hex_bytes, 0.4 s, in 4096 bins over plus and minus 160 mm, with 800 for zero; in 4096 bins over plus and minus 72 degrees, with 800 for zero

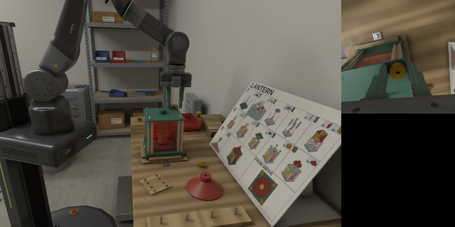R 22 236 795, 0 100 0, 100 0 5, 32. Base. Camera 406, 1 32 95, 100 -3 0

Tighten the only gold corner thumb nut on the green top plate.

8047FB7FF7F78042D0FF1800800800
